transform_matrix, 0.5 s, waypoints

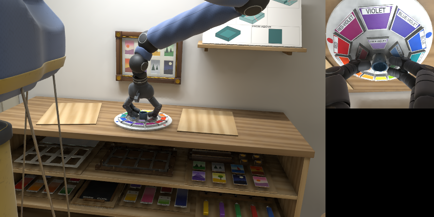R 627 -321 831, 36 -2 -93, 11 99 3, 40, tips 0 -32 158, 15 31 160, -15 30 161. Base. Camera -689 -570 1263, 95 12 -29, 13 -99 3
matrix: -0.925 0.115 0.363 0.627 0.117 0.993 -0.016 -0.321 -0.362 0.028 -0.932 0.831; gripper: 0.040; thumb: 0.000 -0.032 0.158; index: 0.015 0.031 0.160; middle: -0.015 0.030 0.161
base: 0.000 0.000 0.000

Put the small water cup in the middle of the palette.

matrix: -0.925 0.114 0.363 0.627 0.117 0.993 -0.016 -0.321 -0.362 0.028 -0.932 0.881; gripper: 0.066; thumb: 0.000 -0.048 0.174; index: 0.015 0.045 0.176; middle: -0.015 0.046 0.176
